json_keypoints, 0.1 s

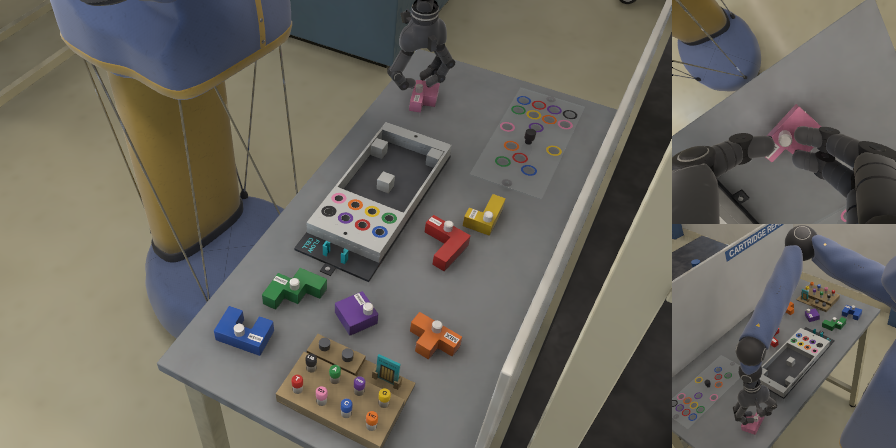R 460 286 901, 1 3 -100, 43 90 3, 21, tips 0 -22 159, 15 21 160, -15 21 160. Base. Camera 1201 -902 1916, -43 52 -74, 76 65 1
{"arm": {"points": [458.8, 282.5, 1021.0, 451.5, 267.7, 900.4, 468.9, 304.5, 901.7], "thumb": [0.0, -22.4, 158.7], "index": [15.2, 20.8, 159.9], "middle": [-15.2, 20.8, 159.9]}, "base": [0.0, 0.0, 0.000]}

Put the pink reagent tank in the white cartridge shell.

{"arm": {"points": [459.1, 282.9, 1007.0, 451.9, 268.2, 886.4, 469.4, 305.0, 887.7], "thumb": [0.0, -22.6, 158.8], "index": [15.2, 20.8, 160.5], "middle": [-15.2, 20.8, 160.5]}}
